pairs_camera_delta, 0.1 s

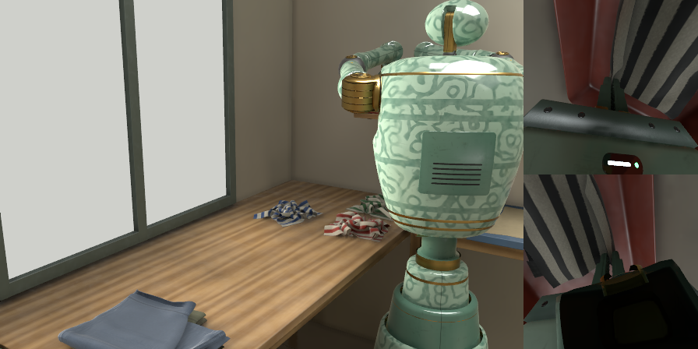R 621 -287 2159, 13 75 65, 51 -61 61, 7. L 511 -303 2230, 12 76 64, -51 60 -61, 3. Base. Camera 685, -1 -97 -25

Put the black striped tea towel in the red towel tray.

R: position x=+6 y=+11 z=+13 rotation rx=+0.5 ry=+0.1 rz=+0.5 grip=-3 | L: position x=+6 y=+12 z=+13 rotation rx=+0.7 ry=-0.1 rz=+0.2 grip=-3 | base forward=+0 left=+0 turn_left=+0.0
